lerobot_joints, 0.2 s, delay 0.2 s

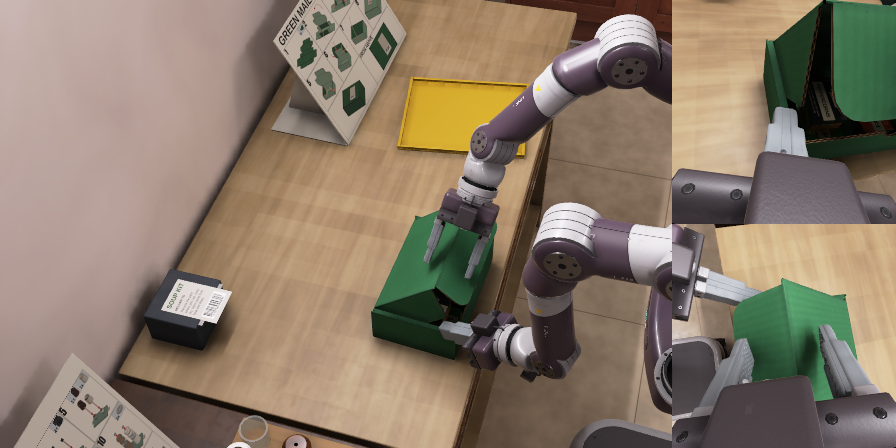R joints -15 31 15 97 -113 -34 46, 490 47 181, 16 58 -80, 98 -1 19, 66. L joints -1 22 62 105 -14 -72 -3, 465 129 96, 86 -25 -45, -28 -96 0, 0. Torso joints 716. Base. Camera 201 1067 1489, 29 -60 -75, -93 -36 -7
{"right_j1.pos": -15.2, "right_j2.pos": 31.2, "right_j3.pos": 15.4, "right_j4.pos": 97.3, "right_j5.pos": -113.4, "right_j6.pos": -34.1, "right_j7.pos": 45.6, "right_grip.pos": 70, "left_j1.pos": -0.9, "left_j2.pos": 21.8, "left_j3.pos": 62.2, "left_j4.pos": 104.7, "left_j5.pos": -14.5, "left_j6.pos": -71.8, "left_j7.pos": -2.6, "left_grip.pos": 0, "t1.pos": 715.7, "forward.pos": 0.0, "left.pos": 0.0, "turn_left.pos": 0.0}

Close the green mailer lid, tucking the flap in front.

{"right_j1.pos": -15.0, "right_j2.pos": 35.6, "right_j3.pos": 17.6, "right_j4.pos": 93.9, "right_j5.pos": -109.2, "right_j6.pos": -32.9, "right_j7.pos": 40.3, "right_grip.pos": 70, "left_j1.pos": -1.3, "left_j2.pos": 22.4, "left_j3.pos": 62.0, "left_j4.pos": 104.3, "left_j5.pos": -14.1, "left_j6.pos": -70.5, "left_j7.pos": -2.6, "left_grip.pos": 0, "t1.pos": 714.9, "forward.pos": 0.2, "left.pos": -0.2, "turn_left.pos": 0.0}
